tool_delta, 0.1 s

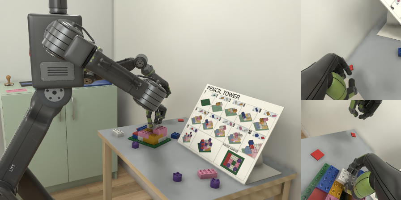R 28 480 1367, -1 100 2, 62 -1 78, 25, tips 15 27 124, 23 68 125, 6 68 125, -10 42 56, -22 42 51. L 65 405 1552, 1 100 0, -99 1 -14, 2, tips 18 -35 107, 18 -60 108, 6 -43 74, -10 -40 66, -22 -39 60. Base. Camera 549, 1 26 97, 100 -3 0

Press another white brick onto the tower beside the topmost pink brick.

R497496517501499500485t503533487i498482494m500484494r500500500l500500500 L500500500500500500499t500500500i500500500m500500500r500500500l500500500 B500500500
